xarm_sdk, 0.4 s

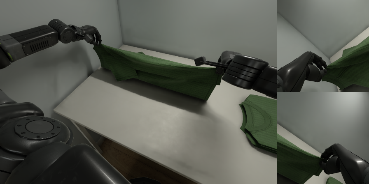R 603 51 215, 40 8 -91, 89 17 41, 0, tips 16 44 122, 21 59 125, 4 59 125, -12 55 122, -28 56 109. L 480 653 213, 38 18 -91, -89 -18 -41, 0, tips 17 -43 123, 25 -57 125, 4 -58 126, -13 -51 121, -28 -52 109. Base. Head 37 46. Camera 84 52 562, 52 42 -75, 60 -80 -3
right.set_servo_cartesian([603.0, 50.5, 214.9, 155.6, -0.3, 100.9])
right.set_gripper_position(1)
right.move_thumb(15.9, 43.6, 121.9)
right.move_index(20.9, 58.9, 125.0)
right.move_middle(3.9, 58.5, 124.5)
right.move_ring(-12.4, 54.6, 121.6)
right.move_little(-28.0, 55.9, 109.4)
left.set_servo_cartesian([480.4, 652.6, 213.2, -155.7, 5.4, -76.1])
left.set_gripper_position(0)
left.move_thumb(17.2, -42.6, 122.8)
left.move_index(25.2, -57.0, 125.5)
left.move_middle(4.1, -58.1, 125.8)
left.move_ring(-12.5, -51.3, 121.3)
left.move_little(-27.8, -52.4, 109.5)
base.move(0.0, 0.0, 0.0)
head.move(37.1, 45.7)

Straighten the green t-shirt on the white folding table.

right.set_servo_cartesian([582.1, 45.8, 192.3, 155.7, -0.3, 100.9])
right.set_gripper_position(0)
right.move_thumb(17.8, 58.1, 115.7)
right.move_index(20.4, 48.0, 121.0)
right.move_middle(4.2, 53.8, 122.5)
right.move_ring(-12.4, 55.4, 121.6)
right.move_little(-27.9, 55.9, 109.5)
left.set_servo_cartesian([456.1, 647.4, 191.7, -155.7, 5.3, -76.1])
left.move_thumb(20.6, -75.5, 103.4)
left.move_index(19.2, -35.4, 115.3)
left.move_middle(4.8, -44.7, 119.3)
left.move_ring(-12.5, -51.0, 121.1)
left.move_little(-27.8, -52.3, 109.5)
base.move(0.0, 0.1, 0.0)
